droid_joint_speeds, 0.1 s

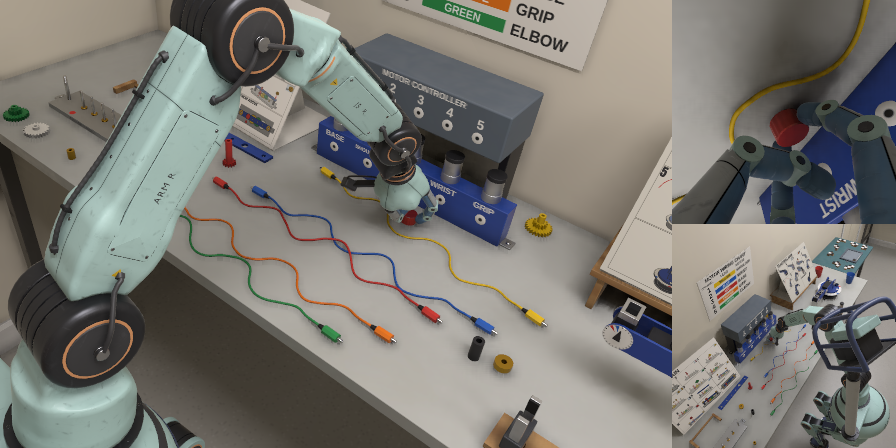R joints 11 20 104 19 20 -28, 566 -91 18, 43 0 -90, 90 2 43, 33, tips 0 29 103, 21 9 147, -20 9 147. Torso joints 118. Base. Camera -253 -500 729, 63 44 -64, 62 -78 8

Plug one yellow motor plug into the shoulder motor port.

[-0.01, 0.02, -0.03, -0.02, 0.00, 0.03, 0.87, 0.000, 0.000, 0.000, 0.000, 0.000, 0.000, 0.000, 0.000, 0.000, 0.000, 0.000, 0.000, 0.00]
